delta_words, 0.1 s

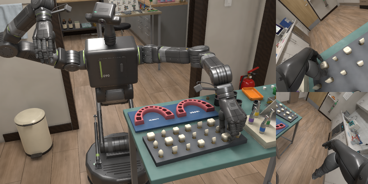R -373 330 971, 0 100 0, 15 0 -99, 96, tips 15 -12 123, 21 106 124, 4 106 125, -13 107 122, -28 104 102. L 306 575 719, 0 100 0, -29 0 96, 19, tips 15 -24 124, 15 -72 125, 6 -44 74, -10 -40 66, -22 -39 60. Base. Camera 617, -2 47 88, 100 4 0

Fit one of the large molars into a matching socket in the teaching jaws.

R left 1t500500500 L down 1 close 5t500496500i500503500m500500500r500500500l500500500 B500500500
